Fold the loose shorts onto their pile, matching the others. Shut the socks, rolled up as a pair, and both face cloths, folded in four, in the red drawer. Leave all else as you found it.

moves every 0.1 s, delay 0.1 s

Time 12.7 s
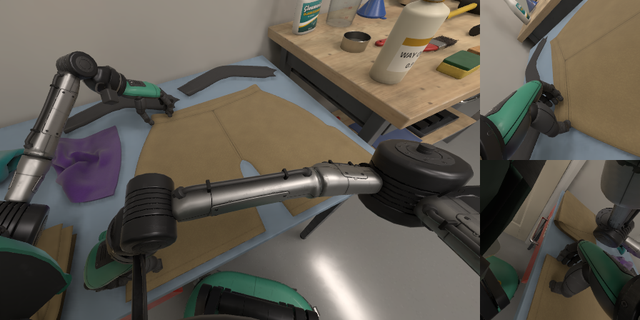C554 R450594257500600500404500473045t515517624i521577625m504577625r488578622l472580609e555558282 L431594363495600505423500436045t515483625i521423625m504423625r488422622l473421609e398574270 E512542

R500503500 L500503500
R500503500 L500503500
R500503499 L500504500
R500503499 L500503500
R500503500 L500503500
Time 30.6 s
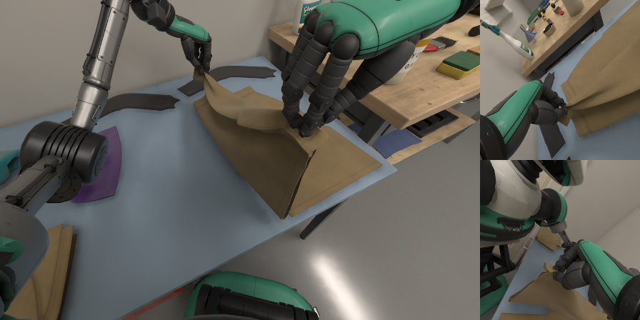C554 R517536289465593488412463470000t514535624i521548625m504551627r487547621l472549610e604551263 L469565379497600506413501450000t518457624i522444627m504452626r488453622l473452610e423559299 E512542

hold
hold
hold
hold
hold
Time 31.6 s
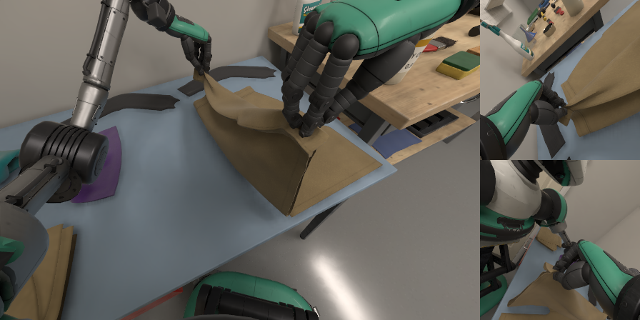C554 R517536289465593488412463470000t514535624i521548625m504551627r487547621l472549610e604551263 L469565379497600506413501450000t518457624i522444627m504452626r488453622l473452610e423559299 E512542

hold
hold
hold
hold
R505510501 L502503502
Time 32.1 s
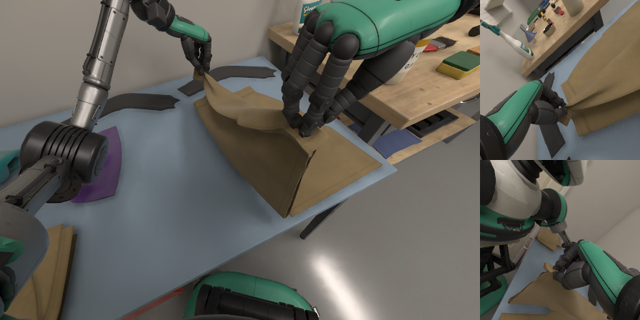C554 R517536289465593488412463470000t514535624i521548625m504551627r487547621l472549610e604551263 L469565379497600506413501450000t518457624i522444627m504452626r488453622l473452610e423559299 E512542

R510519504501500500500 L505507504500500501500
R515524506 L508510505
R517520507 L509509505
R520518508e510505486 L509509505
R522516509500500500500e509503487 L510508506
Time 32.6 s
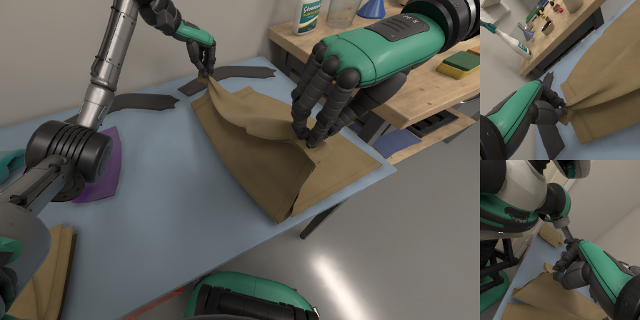C554 R522544291464593488412463469000t514535624i521548625m504551627r487547621l472549610e608555257 L472569381496600506413500450000t518457624i522444627m504452626r488453622l473452610e425560300 E512542

R522516510e508503488 L510508506
R522516510 L511507505
R521517509 L510507505
R521517509 L510507505500501500500
R520518509 L509507505
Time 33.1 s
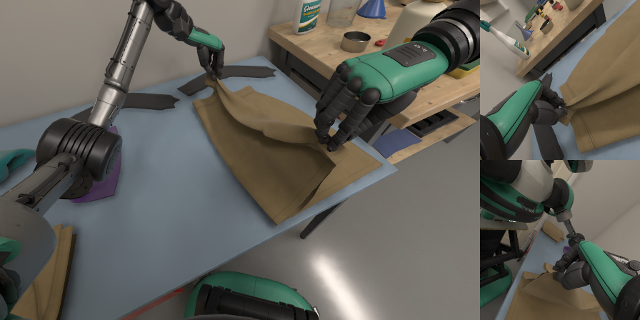C554 R533553296464593488413462470000t514535624i521548625m504551627r487547621l472549610e611557251 L477573384496600506413500450000t518457624i522444627m504452626r488453622l473452610e429559301 E512542

R520519509 L510508505
R520519509 L509508505
R519519509i496475486 L510508505500501500500
R519519509 L509508505
R518519508 L509508505501501500500
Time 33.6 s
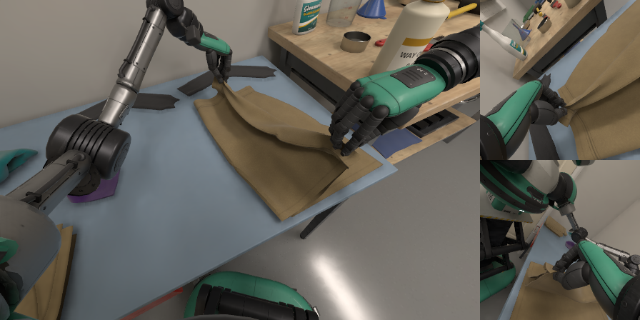C554 R543563301464593488413462470000t514535624i521548625m504551627r487547621l472549610e612559248 L482577387496600505413499452000t518457624i522444627m504452626r488453622l473452610e434559302 E512542

R518520508 L509510505
R518520508 L509509505500501500500
R519520509500500499500 L508509505500501500500
R518520509501500498500 L509509505
R518520508501501497500 L509509505
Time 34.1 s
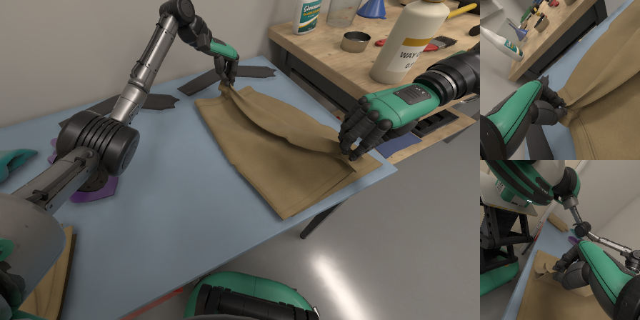C554 R552573306464593488412463470000t514535624i521548625m504551627r487547621l472549610e612561246 L486582389496600506412499453000t518457624i522444627m504453626r488453622l473452610e438558303 E512542

R518520507501501496500e503497498 L509509505500501500500
R518519508501501496500 L509509505
R518519508502501496500 L509510506
R518519509502501495500 L509510506
R519519508502501494500 L509510506501501500500
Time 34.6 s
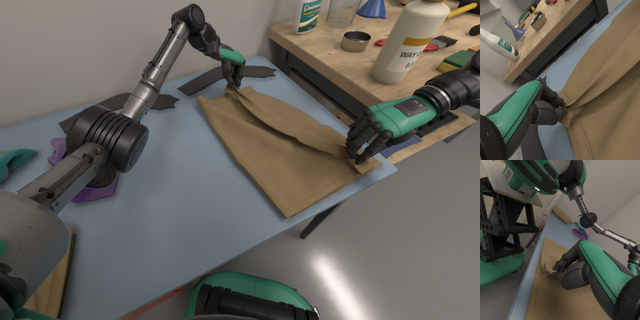C554 R561583310470595491410468470000t514535624i521548625m504551627r487547622l472549610e612560246 L490587392496600506411499454000t518457624i522444627m504453626r488453622l473452610e443556304 E512542

R518518509502501494500 L509511505
R517517508502501494500 L509511505
R511511506501501495500 L506507503
R505504502
L499500500
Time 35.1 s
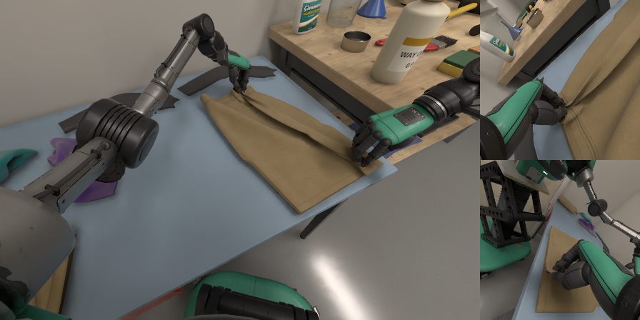C554 R569591314478597493407477471000t514535624i521548625m504551626r487547622l472549610e612560247 L494592395496600506411499455000t518457624i522444627m504453626r488453622l473452610e447554305 E512542

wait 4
L499499500
hold
hold
hold
Rt506540479i497480490m501489494r500503501l499503500 Lt502465479i497526488m501509494r499497500l499497500
R500499500501500498500t503517493i499502499m500506498r499513502l496514502 L500499500t499491495i499504498m500491500r499484502l496485502
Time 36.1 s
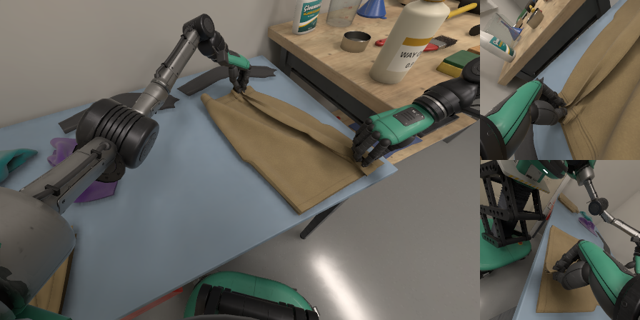C554 R569591314478597494407478471000t514535624i521548625m504552627r487548622l472549610e612560247 L494592395496600506411500454000t518457624i522444627m504452625r487452622l473451610e447555305 E512542

R500499500501500497500t501487500i500526502m500521500r499529502l498531501 L501499500t497522501i499481499m500475501r497466502l497470502
R500499500501500497500t501472500i500534500m499534500r500530500l501532500 Lt497535501i499473499m500466500r499468500l500469500
R500499500501500498500t501465501i499533498m500528499r501522498l503523498 L501499499t497539500i499476497m501471499r501479498
R500498501501500498500t500479500i500517498m500515498l502511498 L501499499i500485498r502491498l502491498
R500498501501500498500t500494500i500505500m500503499r501506499l501504499 Lt499514498i500495499m500494500r502496499l502494498
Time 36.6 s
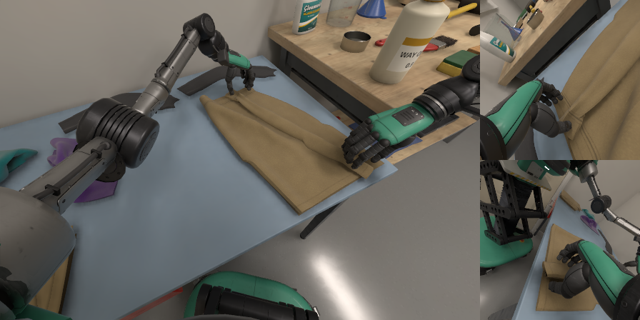C554 R570591314483598495406482471062t515508624i521585625m504585625r487581622l472585610e612560247 L494591395496600506411500454061t516492624i521417625m504417625r487417622l471417610e447554305 E512542

R499499501500500497500t500501500 L501500500t499504499m500499500
R499499500500500497500t500502500r500503500 L501499500t500497501
R499499500501500498500i500499500 Lt500494501i500501500l500499500
R500499500501500498500 L501499499
R500499500501500498500
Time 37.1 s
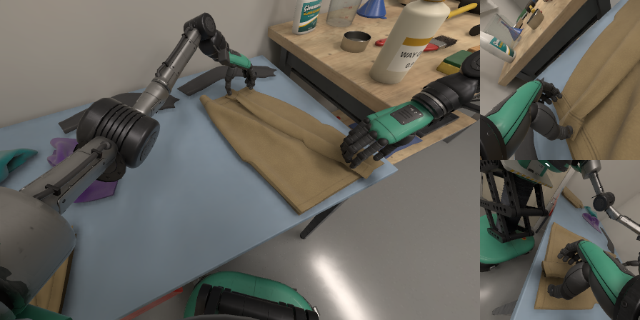C554 R570590315487599496405486471061t515509624i521584626m504585625r487585622l472587610e612559247 L495591395496600506411500454062t515492624i521416625m504416625r488415622l472413609e447554305 E512542

R500499500501500497500 L501499499
R500499500 L501499500
R500499500500500498500
R500499500500500498500 L501499500
R500499500501500497500
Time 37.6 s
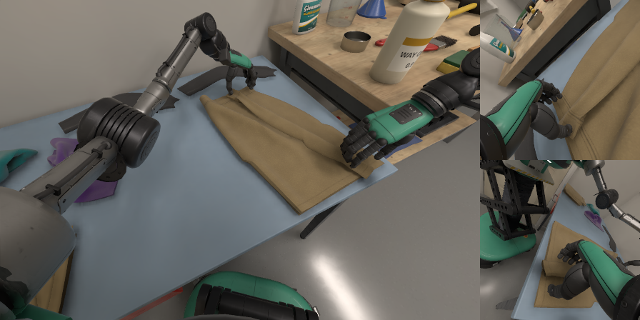C554 R570590315491600497405490471060t515509624i521584626m504585625r487585622l472587610e612558247 L495591395496600506411500454061t515491624i521416625m504416625r488415622l472413609e447554305 E512542

R500499500501500497500 L501499499
R500499500
hold
L500500500
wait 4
R499499500
hold
hold
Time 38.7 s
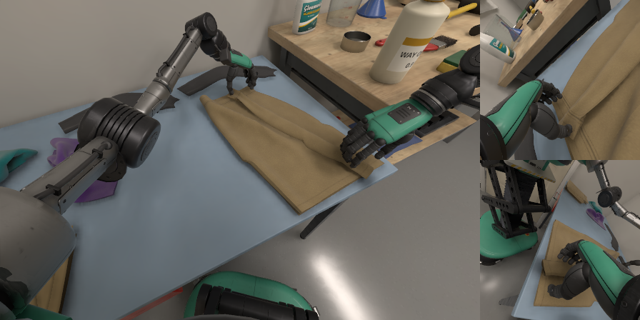C554 R570590315493600498405493471060t515509624i521584626m504585625r487585622l472587610e613558247 L496591394496600506411500454061t515491624i521416625m504416625r488415622l472413609e448554305 E512542

hold
R495497498500506499500t500506500i500495500m500494500r500494500l500495500 L498494495499497499500t500494500i500506500m500505500r500505500l500506500
R491494497500512498500t500512500i500490500m500489500r500489500l500490500 L497489489499495499500t500488500i500511500m500511500r500511500l500511500
R488493496500516497500t500512500i500488500m500488500r500488500l500490500 L495487486500494500500t500488500i500512500m500512500r500512500l500512500
R488494497501516497500t500511500i500488500m500488500r500488500l500490499 L496488485500495500500t500489500i500512500m500512500r500512500l500511500
R488496497501516497500t500510500i500487500m500488500r500488500l500490500 L496491487500494500500t500491500i500512500m500511500r500512500l500512500e484510495
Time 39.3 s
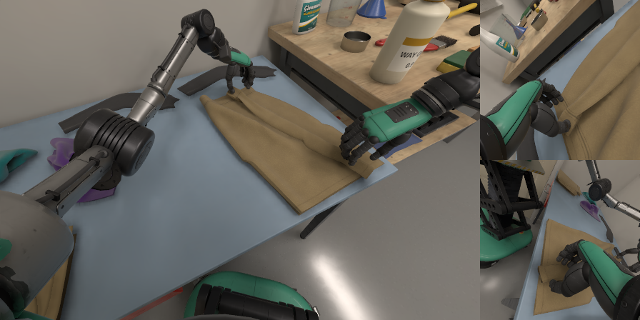C554 R566588314497600499401497489036t515521624i521572626m504572626r487572622l472575609e615558243 L494587390496600506414500448036t515479624i521428625m504428625r488427622l472426609e442560303 E512542

R489497497501515498500t500509500i500488500m500488500r500489500l500489500 L496493488499494500500t500491500i500511500m500511500r500512500l500511500
R488498497500515498500t500510500i500493500m500494500r500494500l500495500 L496496489499495500500t500491500i500505500m500505500r500506500l500505500
R488498498500515499500t500503500i500496500m500496500r500496500l500494500 L497498488500495500500t500497500i500504500m500505500r500504500l500503500
R488500497500516499500t500503500e506495489 L497499488500496500500t500497500
R488501497500516500500t500501499i500498499m500498499 L496500488500496500500m500501500
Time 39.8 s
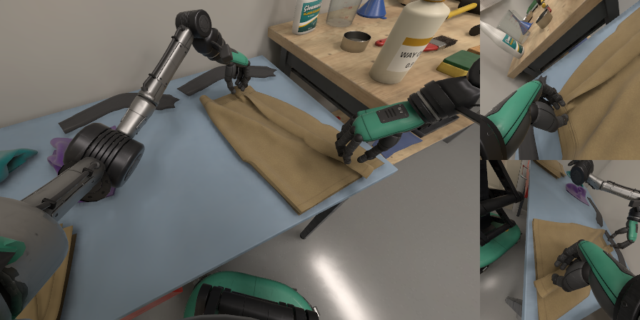C554 R559587313501600500402501519014t515531624i521560626m504561626r487561622l472563609e618557238 L492585383496600505420500440016t515470624i521439625m504439625r488439622l472437609e436565300 E512542

R487501497501516500500t501507498i500496498m500497499 L496501488500496500500t501487497i500507498m500503499
R487502498501516500500t500502500i500500499m500499500 L495503488500496500500t500498500i500501500m499500500
R487502498500516500500i500502501 L496503489499496500500t501491497i500505498m500503499
R488503497500515501500m500501500 L496503490499496500500t499504502i500497501m500499501
R489503497500515501500m500501500 L497505491500496500500t500503501
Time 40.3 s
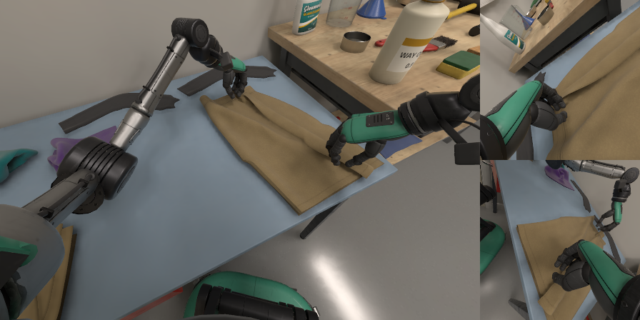C554 R554588312500600500409500542011t515534624i521561626m504560625r487561622l472562609e619556234 L491586378496600505424500435005t516462623i521444624m504441625r488439622l472437609e431569296 E512542

R491504497501515500500 L498505492500496500500
R492505497501515500500 L500507494500497500500
R493508497500514500500 L500508496500497500500t500501500i500499500
R494513498500513500500 L502515497500496500500
R496516499500511500500 L502518499500496500500
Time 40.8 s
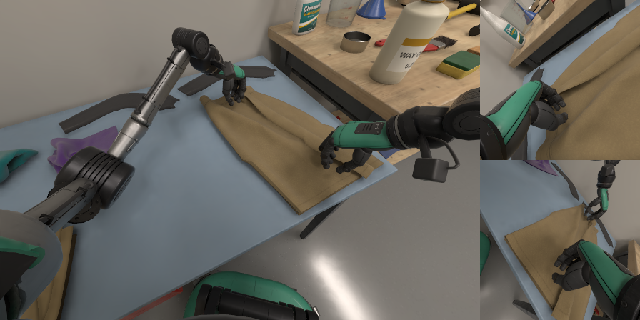C554 R550593310500600500424500565012t515534624i521561626m504560625r487561622l472562609e620556231 L491592375496600505429500430012t515466624i521440625m504439626r488439622l472437609e430573293 E512542

R498512499500507500500 L502514499
hold
L500500500
hold
L500500500
R503500501 L503500502
R509500504 L509500505
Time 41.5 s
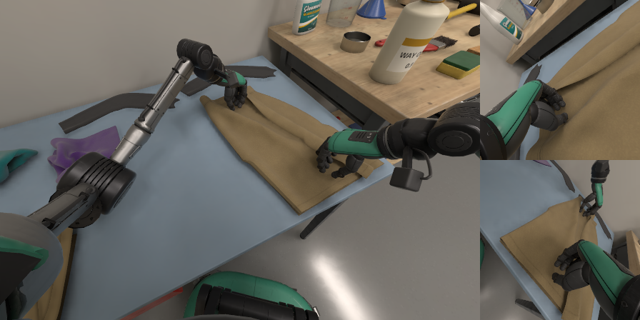C554 R549595310500600500427500568012t515534624i521561626m504560625r487561622l472562609e620557229 L491594375496600505430500429012t515467624i521440625m504439626r488439622l472437609e430574293 E512542

R514500506 L514500507
R517500507 L516500507
R516500507 L515500507
R516500507 L514499508
R515499507 L514500508
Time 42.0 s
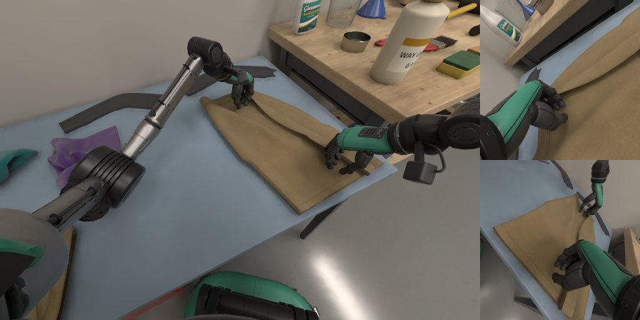C554 R556595313500600500427500568012t515534624i521561626m504560625r487561622l472562609e621555228 L497595379495600504430500429012t515467624i521440625m504439626r488439622l472437609e437571296 E512542

R515499507 L515499508
R515500507 L516500508
R515500506 L515499508
R515500506 L515500508
R514499506501501500500 L514500508
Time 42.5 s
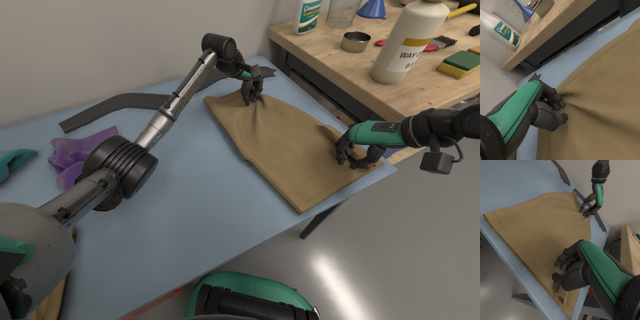C554 R564595317500600500427500568012t515534624i521561626m504560625r487561622l472562609e621555228 L505595383495600504430500429013t515467624i521440625m504440626r488439622l472437609e444568299 E512542

R514499506 L515500508
R514500506500502500500 L515499508
R514500506500502500500 L515500508
R513500506500502500500 L515500508
R513499506500502500500 L514500508
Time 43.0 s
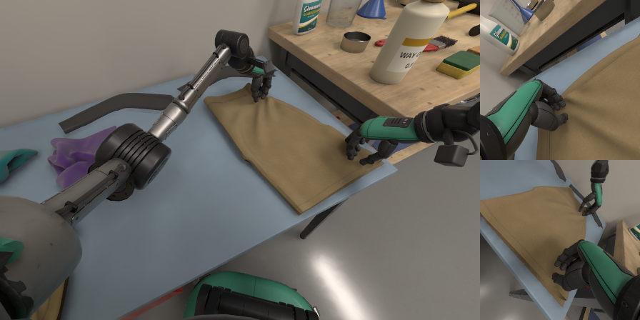C554 R571595320500600500429500570012t515534624i521561626m504560625r487561622l472562609e622554227 L513595388495600504430500429012t515467624i521440625m504440626r488439622l472437609e452563301 E512542

R513499505500502500500 L515500508
R514499505500502500500 L515500508
R514500505500502500500 L515500508
R511500504500502500500 L511500507
R505500502 L506499504
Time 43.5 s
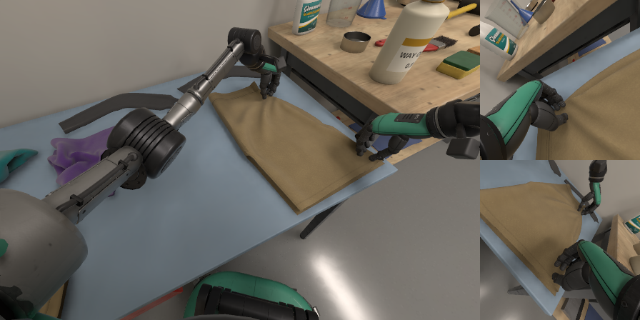C554 R578595323499600500431499573012t515534624i521561626m504560625r487561622l472562609e622554227 L520595392495600504430500429013t515467624i521440625m504440626r488439622l472437609e460556303 E512542

hold
hold
hold
L500500499500500501500
hold
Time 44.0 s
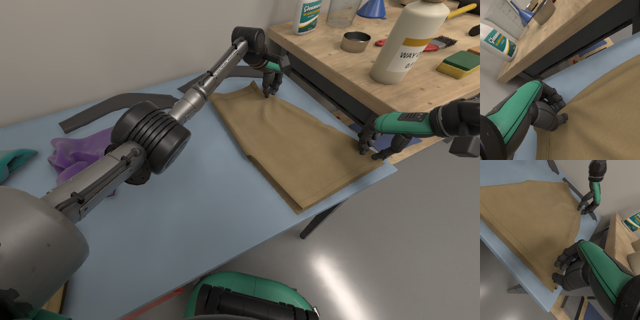C554 R578595323500600500431500573012t515534624i521561626m504560625r487561622l472562609e622554227 L520595392496600505430500429013t515467624i521440625m504440626r488439622l472437609e461555303 E512542

hold
hold
R499498500t500499500l501501500 L500498500i500499500
R496488499t500494500i500505499m500507500r500506500l501506500 L499488499t500506500i500494500m500494500r500494500l500494500
R493477497t500488500i500511500m500513500r500510500l500512500 L499477497t500512500i500488500m500488500r500490500l500490500
R491471495500503500500t500484500i500516500m500516500r500512500l499515500 L497471494500497499500t500516500i500484500m500485500r500488500l501486500
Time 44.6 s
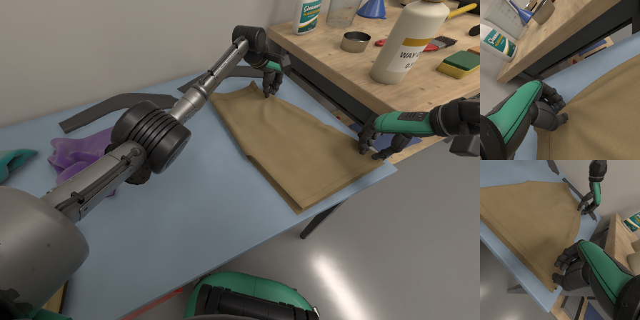C554 R577592323500600500431500573017t515531624i521563625m504564625r487564622l473566609e622553228 L520592392495600505430500429018t515469624i521437625m504437626r488436622l472434609e460555303 E512542

R489472495500507501500t500482500i500518500m500517500r500515500l500518500 L497472491500493499500t500518500i500482500m500483500r500485500l500484500
R488473496500512502500t500482500i500518500m500517500r500519500l501515500e504489498 L496474488500488498500t500518500i500483500m500483500r500481500l501484500
R487475497500516503500r500514500 L497475486500485498500r500486500
R487476498500518503500r500509500 L497476482499484497500r500491499
R485476499500518503500l500503499 L497476479499483497500l500497499
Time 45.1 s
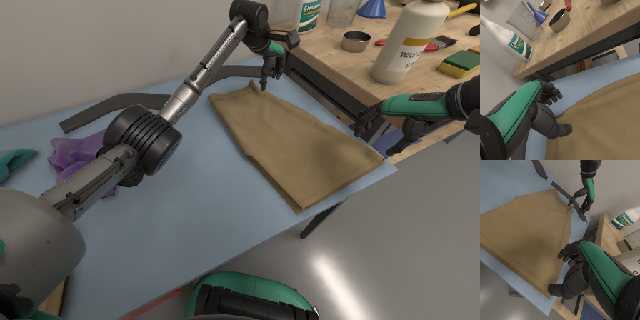C554 R571578321496600501448498586067t515506624i521588626m504588625r487587622l473588609e623548227 L519577385498600504445502416067t515494625i521413625m504413626r488412622l473411609e455558303 E512542

R484477500500517503500 L496477476499483498500e486503500
R483479501500516503500 L495481475499484498500e485500502
R489487500500511502500 L497487483499490499500
R495495500
hold
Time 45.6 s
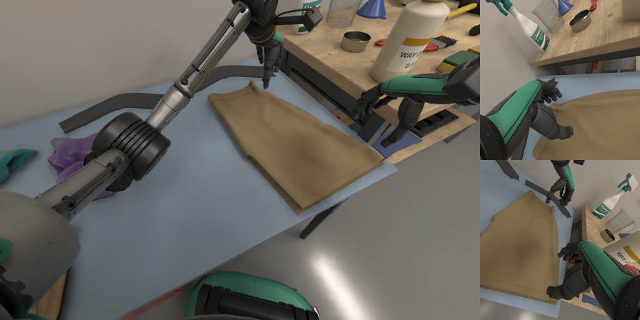C554 R565570321493600502468496595068t515505624i521588626m504589625r487589622l473590609e623548231 L518570376500600503464503407068t515495624i521412625m504412626r488411621l473411609e450560303 E512542

L500500500
hold
hold
hold
hold
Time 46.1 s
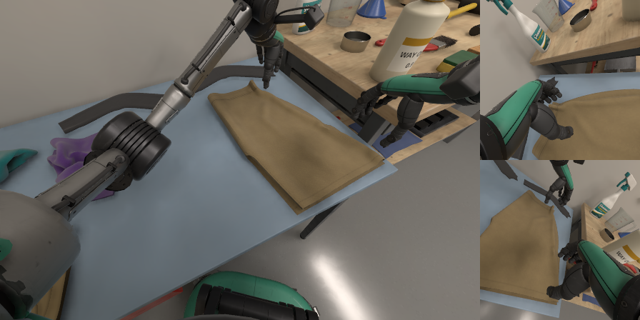C554 R565570321493600502468496595068t515505624i521588626m504589625r487589622l473590609e623548231 L517570376500600503464503407068t515495624i521412625m504412626r488411621l473411609e450560303 E512542

B498497505
B495490514
R500499499 B492481526
B489473536
B487466546
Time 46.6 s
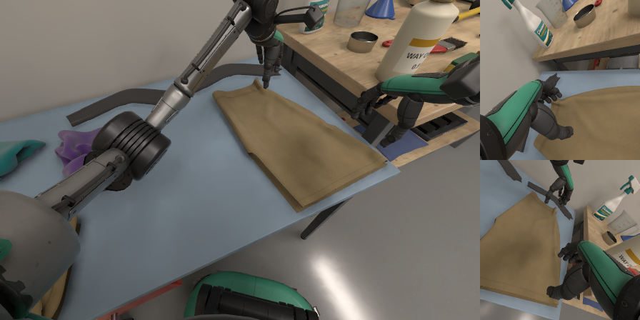C554 R565570321493600501468496595068t515505624i521588626m504589625r487589622l473590609e622548230 L517570376500600503464503407068t515495624i521412625m504412626r488411621l473410609e451560304 E512542

B485460554
B483455561
B481451567
B480448571
B480446572
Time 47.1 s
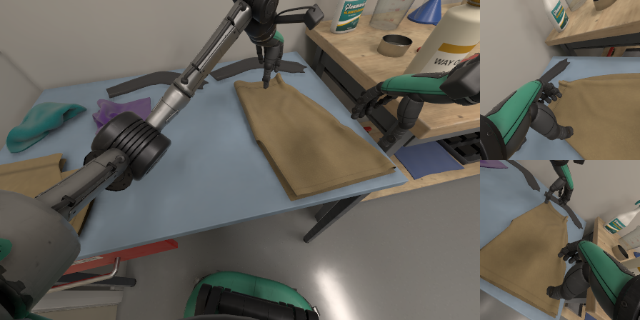C554 R565570321493600502468496595068t515505624i521588626m504589625r487589622l473590609e623548231 L517570376500600503464503407068t515495624i521412625m504412626r488411621l473410609e451560303 E512542

L501500500 B480446572
B481447571
B482449568
B483453562
B484459556
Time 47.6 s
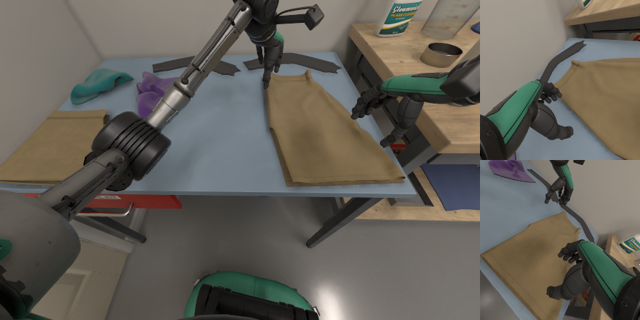C554 R565570321493600502468496595068t515505624i521588626m504589625r487589622l473590609e623548231 L518570376500600503464503407068t515495624i521412625m504412626r488411621l473411609e450560303 E512542

B486466547
B489472538
B492480527
B495488517
hold
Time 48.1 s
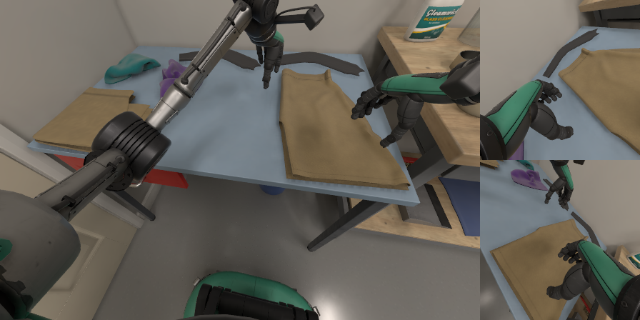C554 R565570321493600502468496595068t515505624i521588626m504589625r487589622l473590609e622548231 L517570376500600503463503407068t515495624i521412625m504412626r488411621l473410609e450560303 E512542

hold
hold
hold
hold
hold
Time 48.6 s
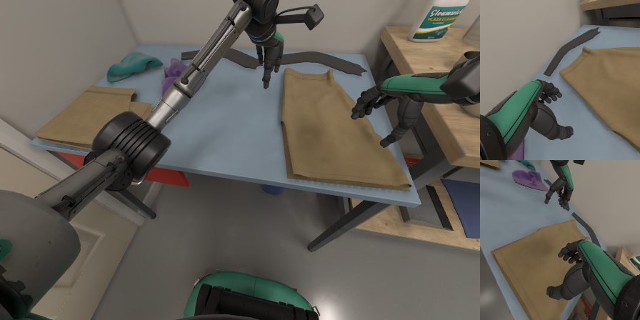C554 R565570321493600502468496595068t515505624i521588626m504589625r487589622l473590609e623548231 L518570376500600503464503407068t515495624i521412625m504412626r488411621l473410609e450560303 E512542

hold
hold
E495498
E474492
E444483
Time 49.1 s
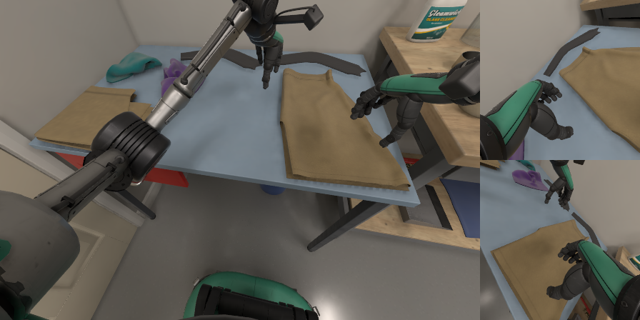C554 R563570322493600501466496594068t515505624i521588626m504589625r487589622l473590609e623548233 L515570376500600503465503406068t515495624i521412625m504412626r488411621l473410609e449560302 E511542

E418476
E410474
E427479
hold
hold
